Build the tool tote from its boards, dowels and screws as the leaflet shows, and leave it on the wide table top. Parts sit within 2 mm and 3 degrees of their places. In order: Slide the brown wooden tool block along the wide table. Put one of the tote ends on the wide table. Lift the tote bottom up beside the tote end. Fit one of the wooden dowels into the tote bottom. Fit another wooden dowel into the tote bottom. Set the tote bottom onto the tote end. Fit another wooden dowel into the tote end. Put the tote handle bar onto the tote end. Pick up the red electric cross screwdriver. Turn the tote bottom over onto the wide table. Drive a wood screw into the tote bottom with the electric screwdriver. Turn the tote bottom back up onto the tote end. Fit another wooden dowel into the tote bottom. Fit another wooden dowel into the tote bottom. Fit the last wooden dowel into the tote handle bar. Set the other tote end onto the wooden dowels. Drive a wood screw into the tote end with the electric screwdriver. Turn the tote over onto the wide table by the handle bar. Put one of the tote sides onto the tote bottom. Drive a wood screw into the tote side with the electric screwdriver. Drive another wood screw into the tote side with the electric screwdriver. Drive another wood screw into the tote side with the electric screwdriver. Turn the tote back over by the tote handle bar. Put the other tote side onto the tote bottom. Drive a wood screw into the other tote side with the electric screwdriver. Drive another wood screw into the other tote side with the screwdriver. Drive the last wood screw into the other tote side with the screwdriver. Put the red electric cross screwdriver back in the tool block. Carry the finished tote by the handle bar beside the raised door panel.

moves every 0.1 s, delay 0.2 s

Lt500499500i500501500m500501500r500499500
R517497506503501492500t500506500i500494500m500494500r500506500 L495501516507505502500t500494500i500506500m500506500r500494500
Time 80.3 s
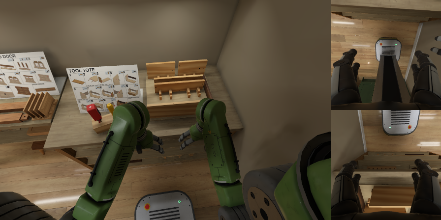C556 R535664315500600500401500487126t518426647i518574647m482574647r482426647e548621242 L477649301500600500599500513126t518574647i518426647m482426647r482574647e447614236

R543493517508503480500t500512500i500489500m500489500r500511500 L487502542519512504500t500488500i500512500m500512500r500488500
R560486522510504472500t500511500i500489500m500489500r500511500 L486499560527513503500t500489500i500512500m500512500r500488500
R564479522510503468500t500509499i500489499m500489499r500510499 L490495567531510501500t500491500i500511500m500511500r500489500
R562471519510503467500t500506500i500489500m500489500r500511500 L495488569533505498500t500494500i500504500m500504500r500496500
R559464516509503467500t500505500i500489500m500489500r500511500e499505505 L497481567535502495500t500495500i500504500m500504500r500496500e502518506
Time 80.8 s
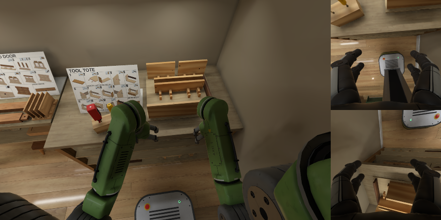C556 R555660322529595509405530492109t518438647i518562647m482562647r482438647e547621243 L473649320499596528600502499107t518562647i518438647m482438647r482561647e449624239

R555456513508503467500t500506500i500488500m500488500r500512500 L493475564536499493500t500500501i500507501m500507501r500493501
R550450509507503466500t500507500i500489500m500489500r500511500 L486473560537496492500t500487501i500529499m500529499r500471499
R544444506507502466500t500508500i500489500m500489500r500511500 L474473555537493492500t500500499i500501500m500501500r500499500
R539439505506502466500t500508500i500488500m500488500r500512500 L462477551537490493500t500494500i500507500m500507500r500493500
R532436503504502466500t500508500i500488500m500488500r500512500 L450483542537489495500t500505499i500486499m500486499r500514499
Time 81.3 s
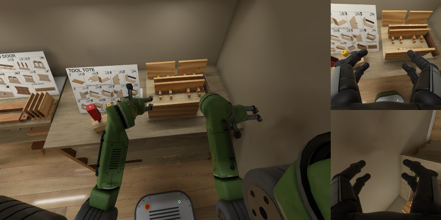C556 R585637330577561518437578504082t518448647i518545647m482545647r482454647e547622245 L468637356505563578600494499079t518552648i518457647m482457647r482543647e449635243

R525433502503503465500t500509500i500488500m500488500r500512500 L441487533536489498500i500492499m500492499r500508499
R515445501503502472500t500509500i500488500m500488500r500512500 L450490520528491500500t500503499
R506467500502501483500t500511500i500488500m500488500r500512500 L471494507518495501500
R502483499501500491500t500512500i500494500m500494500r500506500e500498499 L486498500510498502500
R501488498500500493500t500512500i500495500m500495500r500506500 L489500499507498502500
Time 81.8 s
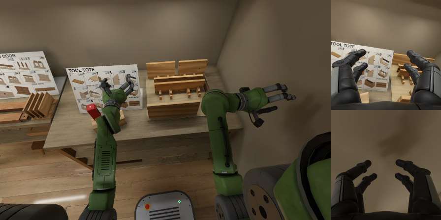C556 R599605331598513518485598510051t518461647i518528647m482528647r482471647e547623248 L444628375493513599599486509093t518555647i518446647m482446647r482554647e448642239

R501488498500500494500t500512500i500497500m500497500 L490497499507498502500
R500488499500501494500t500509497i500483495m500483495r500517495 L490496499506499501500
R500488499500501494500t500502500i500499500m500499500r500501500 L490496499506499501500
R500489499500500495500t500505499i500494498m500494498r500506498 L490498499506500501500
R501488499500500495500t500500501i500507502m500507502r500493502 L490498499506500502500
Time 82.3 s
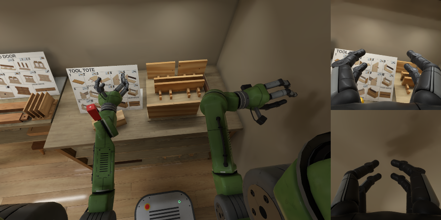C556 R599599332599501517497599510021t518479645i518515645m482515645r482485645e546623248 L438627376490500599599487510093t518555646i518446647m482446647r482555647e448644238

R501488498500500495500 L490497499506500502500
R501489498500500494500 L491499499505500501500
R501488499501501494500 L490496499506500501500
R500485500500501493500 L487498497508501502500
R496469500499501486500 L480500491515503504500
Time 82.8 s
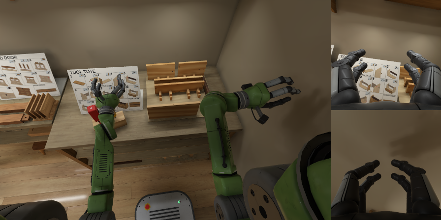C556 R600595332598492517507599510025t518479646i518520646m482520646r482480646e546623248 L433628376488489599599489511093t518555646i518446647m482446647r482555647e448642237

R492453500499501478500e499507505 L473503483521506505500
R486444501498501472500e499507506 L485505477522512509500
R479439504496502468500e499503506 L511505474519520514500
R471437508494502466500 L534512474512526518500
R464441511492502465500 L546527475503528519500
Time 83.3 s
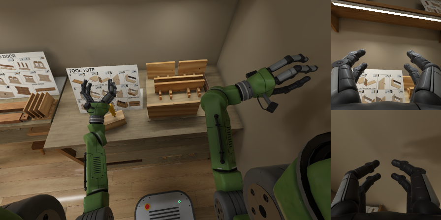C556 R595570333590459515541591507026t518479646i518521647m482521647r482479647e546623250 L426626368503460591600498495094t518555646i518445647m482445647r482555647e448639238

R459448516490502465500 L547540476496528520500
R454455523487502464500 L542550477489526519500
R452464530484502465500 L534555478485523518500
R452474537481502466500 L528559478482520517500
R456485544478502469500 L521561476479518517500
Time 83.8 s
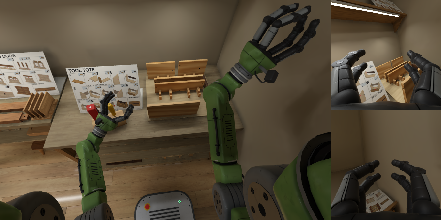C556 R573541342551418524586550490026t518479646i518521647m482521647r482479647e546622255 L449645355557473578582526449094t518555646i518445647m482445647r482555647e447641240

R462497551474503472500 L515562474476516517500
R470510556471502475500 L508562471475513517500
R479521558468501479500 L502560470474510517500
R488528551469501484500 L498553471475508516500
R495528537474501489500 L494541476479505513500
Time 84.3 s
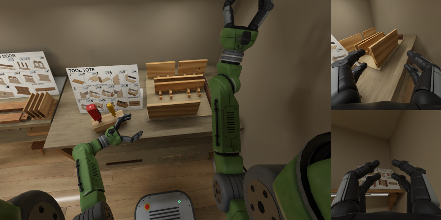C556 R553539370511421560597495476026t518479646i518521647m482521647r482479647e546619261 L459680341578522559556519419094t518555646i518445647m482445647r482555647e446641241

R499527528478501492500e501518514 L492532480483503511500e497487505
R499526525479501493500e501520517 L492528481485502510500e497487505
R502535527475502493500e501508509 L494520487489501508500e499493503
R508550529468503493500
R514558524464504496500
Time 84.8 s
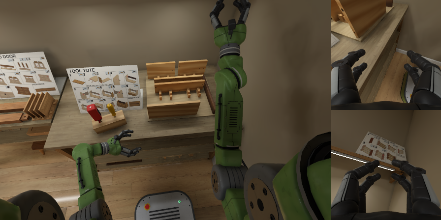C556 R550555390501453588593469482026t518479646i518521647m482521647r482479647e547623267 L455702329573555540548501412094t518555646i518445647m482445647r482555647e445638243

R517562515463505499500 L501499499
R518564504462505503500e502488507
R517564495462505507500e503492511
R513561486463505510500e503492511 L500499499e500501501
R508557478464504511500e503492512
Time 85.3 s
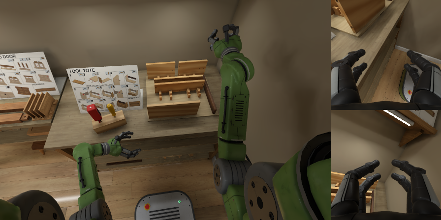C556 R558590399507515599592461499026t518479646i518521647m482521647r482479647e548618270 L455703329572557539548500412094t518555646i518445647m482445647r482555647e445637243

R502552469464504512500e503494514
R498546461464503513500e504493515
R494538454464502513500e504491515
R490530449464500513500e505487513 Le500500501
R493518462474499509500e504488510 Le500502500
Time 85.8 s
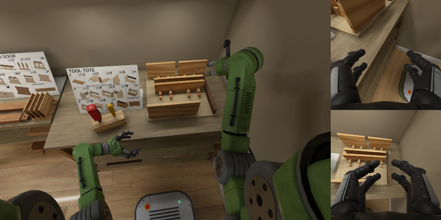C556 R560619383503572569598486510026t518479646i518521647m482521647r482479647e549616275 L455703328572557539548500412094t518555646i518445647m482445647r482555647e446638242

R498506483487499504500
hold
R499500499
hold
hold
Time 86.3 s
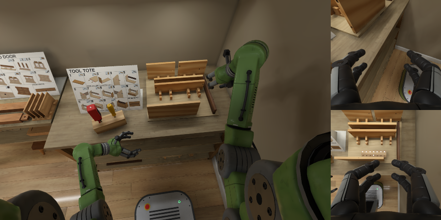C556 R557627370494589545599500513026t518479646i518521647m482521647r482479647e551612278 L455703329572557539548500412094t518555646i518445647m482445647r482555647e446638242

hold
R499499498 L500499498
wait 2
L505512487507500499500
L510525476514501498500
L512530472518500497500
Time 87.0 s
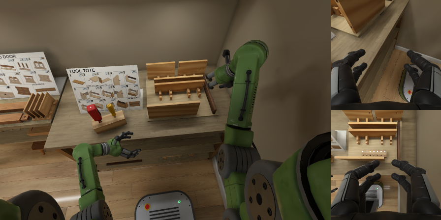C556 R557627370494589544599500513026t518479646i518521647m482521647r482479647e551612278 L455703328572557539548500412094t518555646i518445647m482445647r482555647e446638242

L508527475517500497500
L502523481509503500500
L496517489500506502500
L491510497492508504500
L487502503487507506500
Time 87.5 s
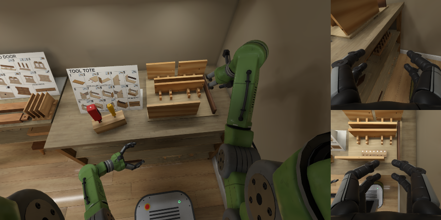C556 R557626370494589544599500513026t518479646i518521647m482521647r482479647e550612279 L458716317575543550546520414094t518555646i518445647m482445647r482555647e449642237

L488489506487503505500
L493476505489498502500
L499462505491493500500
L503454505493490498500
L503467503
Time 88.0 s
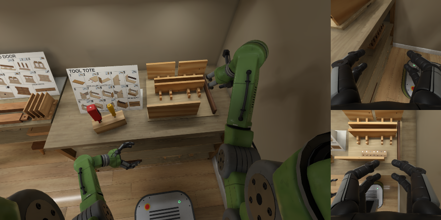C556 R557627370494589544599500513026t518479646i518521647m482521647r482479647e551612278 L454714317575556535539506408094t518555646i518445647m482445647r482555647e446641241

L502487501499498499500
hold
hold
hold
hold
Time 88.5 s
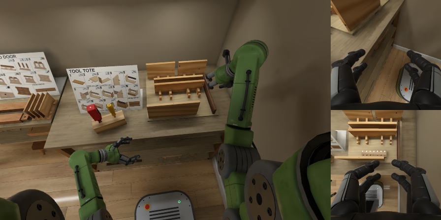C556 R557627370494589544599500513026t518479646i518521647m482521647r482479647e550612279 L454702320572558538547500412094t518555646i518445647m482445647r482555647e449637236

B500502500
L500499499 B502510500
B504520499
B506531498
B508540498
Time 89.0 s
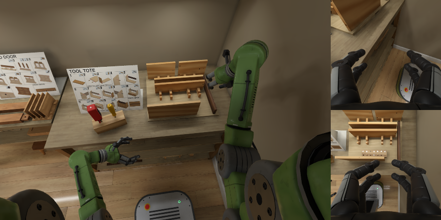C556 R557627370494589544599500513026t518479646i518521647m482521647r482479647e549612278 L453702320572558538547500412094t518555646i518445647m482445647r482555647e448637236

B510549498
B511555498
B512560497
B512562497
B512563497
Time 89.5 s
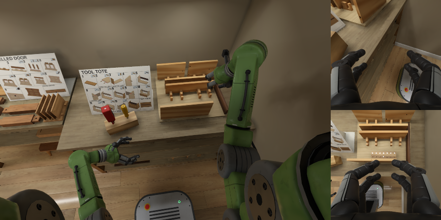C556 R556627370494589544599500513026t518479646i518521647m482521647r482479647e550612278 L453702320572558538547500412094t518555646i518445647m482445647r482555647e449637236

B512561497
R500499498 B511559497
B510554498
B509547498
B508539498
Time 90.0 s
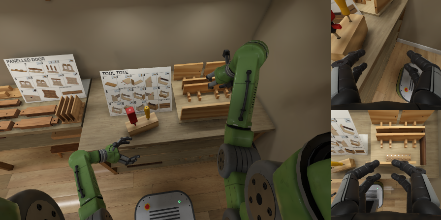C556 R557626370494589544599500513026t518479646i518521647m482521647r482479647e551612278 L454702320572558538547500412094t518555646i518445647m482445647r482555647e450637236

B506529499
B504519499
B502508500
hold
hold
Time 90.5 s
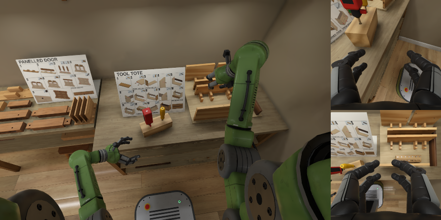C556 R558626370495589544599500513026t518479646i518521647m482521647r482479647e553612278 L455702319572557538547500412094t518555646i518445647m482445647r482555647e452637236

hold
hold
hold
L499499516
L501499533
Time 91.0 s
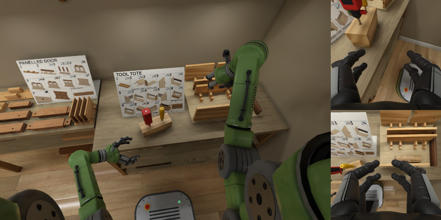C556 R557627370494589544599500513026t518479646i518521647m482521647r482479647e550612278 L454702320572558538547500412094t518555646i518445647m482445647r482555647e448637236

L501498538
L502498534
L501498529
L501498525
L500498520
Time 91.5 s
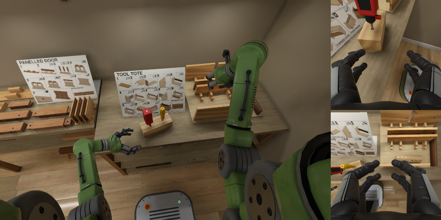C556 R557627370494589544599500513026t518479646i518521647m482521647r482479647e551612278 L455701334572557538547499412094t518555646i518445647m482445647r482555647e444638246

L500499516
L500499512
L501499508
L501499504
hold
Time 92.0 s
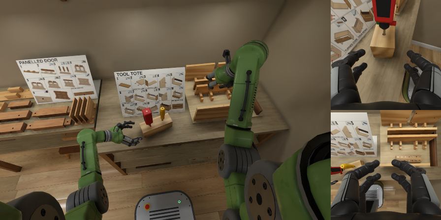C556 R557626370494589544599500513026t518479646i518521647m482521647r482479647e551612278 L455701345572557538547500412094t518555646i518445647m482445647r482555647e440637255

hold
hold
L508505504501501500500t500497500i500501500m500501500r500499500
L516512510501502499500t500489501i500513501m500513501r500487501
L520515514500503500500t500496500i500502500m500502500r500498500
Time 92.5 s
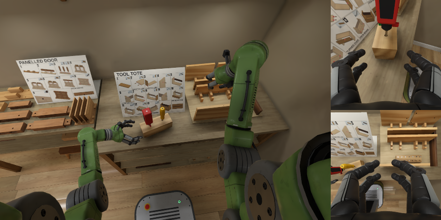C556 R557627370494589544599500513026t518479646i518521647m482521647r482479647e550612278 L455701346572558538547500412094t518555646i518445647m482445647r482555647e440637256

L520514514500503500500t500494500i500509500m500509500r500491500
L520514513501503500500t500503499i500497499m500497499r500503499
L519513511501502500500t500503500
L512508507
L504502501500500501500
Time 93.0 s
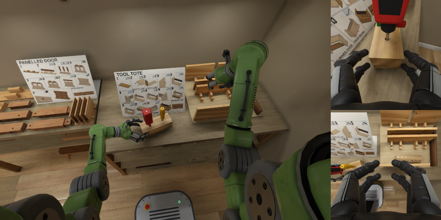C556 R557627370494589544599500513026t518479646i518521647m482521647r482479647e550612278 L465708353575557535542500409078t518548647i518453647m482453647r482547647e439637265

hold
L499499499500500500500
hold
hold
Lt500495500i500503500m500503500r500497500
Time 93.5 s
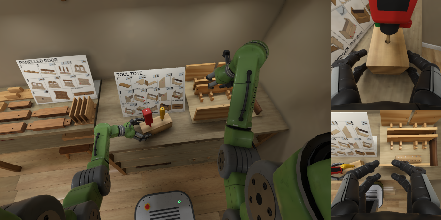C556 R557626370494589544599500513026t518479646i518521647m482521647r482479647e550612278 L468711355575557534541500409086t518551647i518449646m482449646r482551646e439637268

Lt500493500i500506500m500506500r500494500
hold
Li500506500m500506500r500494500
Lt500504500i500505500m500505500r500495500
Lt500504500i500505500m500505500r500499500
